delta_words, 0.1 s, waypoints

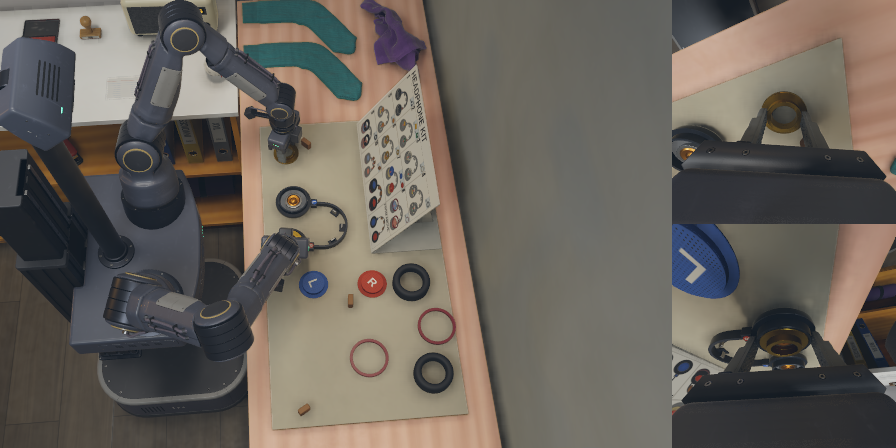R -104 1661 773, 4 86 50, -100 1 6, 76. L -121 1675 1056, 0 100 0, 33 0 94, 47. Base. Camera 1706, 1 90 45, 100 -1 0

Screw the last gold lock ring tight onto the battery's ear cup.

R right 0 tipaway 0 close 8 L right 6 up 25 near 41 tipnear 1 ccw 38 tipright 2 close 8 B500500501
